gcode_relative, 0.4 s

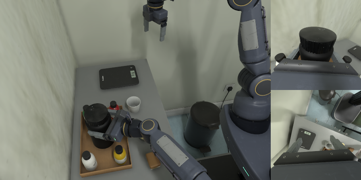R 405 -526 295, 0 1 -100, -46 89 0, 100. L 706 -190 138, 83 -50 -26, -52 -85 0, 95. Camera 616 251 771, -10 -67 -73, -98 17 -3

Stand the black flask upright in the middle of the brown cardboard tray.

T2 G91 G1 X0.0 Y0.0 Z0.0 A0.0 B0.0 C0.0 S110.0
